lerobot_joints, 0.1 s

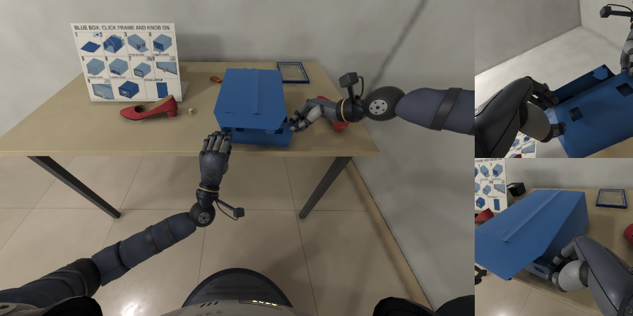R joints 122 59 -133 109 111 -18 45, 558 -169 104, -6 67 -74, 100 7 -1, 0, tips 14 39 124, 20 50 125, 2 50 125, -11 43 119, -27 49 110. L joints 17 28 -59 110 -107 -52 119, 511 27 76, 95 -30 0, 0 0 -100, 36, tips 15 -22 125, 21 -72 126, 4 -72 125, -13 -73 121, -27 -75 110. Torso joints 511. Base. Head 0 50. Camera 128 0 458, 64 0 -77, 0 -100 0
{"right_j1.pos": 122.1, "right_j2.pos": 58.8, "right_j3.pos": -133.2, "right_j4.pos": 108.8, "right_j5.pos": 110.9, "right_j6.pos": -18.4, "right_j7.pos": 45.0, "right_grip.pos": 0, "right_thumb_x.pos": 14.1, "right_thumb_y.pos": 38.7, "right_thumb_z.pos": 124.0, "right_index_x.pos": 20.1, "right_index_y.pos": 49.9, "right_index_z.pos": 124.9, "right_middle_x.pos": 2.3, "right_middle_y.pos": 49.9, "right_middle_z.pos": 125.1, "right_ring_x.pos": -11.3, "right_ring_y.pos": 42.7, "right_ring_z.pos": 119.4, "right_little_x.pos": -27.2, "right_little_y.pos": 48.8, "right_little_z.pos": 109.6, "left_j1.pos": 17.3, "left_j2.pos": 28.2, "left_j3.pos": -58.9, "left_j4.pos": 109.7, "left_j5.pos": -106.6, "left_j6.pos": -51.8, "left_j7.pos": 119.3, "left_grip.pos": 37, "left_thumb_x.pos": 15.5, "left_thumb_y.pos": -21.6, "left_thumb_z.pos": 124.6, "left_index_x.pos": 21.0, "left_index_y.pos": -71.9, "left_index_z.pos": 125.5, "left_middle_x.pos": 4.0, "left_middle_y.pos": -72.2, "left_middle_z.pos": 125.0, "left_ring_x.pos": -12.7, "left_ring_y.pos": -72.7, "left_ring_z.pos": 121.4, "left_little_x.pos": -27.4, "left_little_y.pos": -74.6, "left_little_z.pos": 109.5, "t1.pos": 511.0, "forward.pos": 0.0, "left.pos": 0.0, "turn_left.pos": 0.0, "pan.pos": 0.1, "tilt.pos": 49.9}

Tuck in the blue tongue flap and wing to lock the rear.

{"right_j1.pos": 122.2, "right_j2.pos": 58.8, "right_j3.pos": -133.1, "right_j4.pos": 108.8, "right_j5.pos": 111.0, "right_j6.pos": -18.6, "right_j7.pos": 45.0, "right_grip.pos": 0, "right_thumb_x.pos": 18.3, "right_thumb_y.pos": 71.7, "right_thumb_z.pos": 107.0, "right_index_x.pos": 19.3, "right_index_y.pos": 31.7, "right_index_z.pos": 115.8, "right_middle_x.pos": 5.4, "right_middle_y.pos": 37.2, "right_middle_z.pos": 117.9, "right_ring_x.pos": -11.3, "right_ring_y.pos": 42.6, "right_ring_z.pos": 119.4, "right_little_x.pos": -27.1, "right_little_y.pos": 48.8, "right_little_z.pos": 109.5, "left_j1.pos": 15.4, "left_j2.pos": 28.3, "left_j3.pos": -59.5, "left_j4.pos": 112.6, "left_j5.pos": -106.9, "left_j6.pos": -52.0, "left_j7.pos": 116.9, "left_grip.pos": 37, "left_thumb_x.pos": 15.5, "left_thumb_y.pos": -21.0, "left_thumb_z.pos": 124.5, "left_index_x.pos": 21.0, "left_index_y.pos": -72.0, "left_index_z.pos": 125.5, "left_middle_x.pos": 4.1, "left_middle_y.pos": -72.0, "left_middle_z.pos": 125.0, "left_ring_x.pos": -12.7, "left_ring_y.pos": -72.7, "left_ring_z.pos": 121.3, "left_little_x.pos": -27.4, "left_little_y.pos": -74.6, "left_little_z.pos": 109.6, "t1.pos": 511.0, "forward.pos": -0.1, "left.pos": 0.0, "turn_left.pos": 0.0, "pan.pos": 0.3, "tilt.pos": 49.9}
